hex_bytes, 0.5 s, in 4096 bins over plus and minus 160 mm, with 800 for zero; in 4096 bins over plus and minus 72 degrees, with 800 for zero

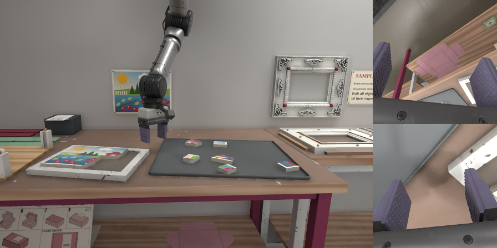R -110 230 840, -1 100 0, -67 0 -74, 65. L -257 16 270, 0 100 0, -70 0 71, 94. Base. Camera 292, 0 21 98, 100 -1 0

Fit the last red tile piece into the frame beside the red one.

9054337FE7FD80442F4F2800800800800800800000800800800
